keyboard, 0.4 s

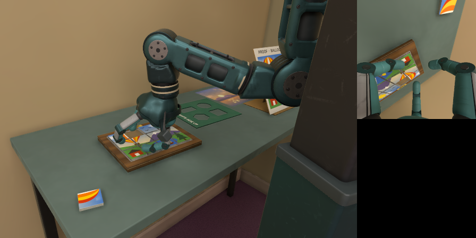R -100 309 544, -55 82 17, -80 -58 17, 56, tips 0 -37 142, 32 18 142, -31 18 142. Base. Camera 376, 2 42 91, 100 -4 0

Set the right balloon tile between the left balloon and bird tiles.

> a46 s72 k13 e8 l1
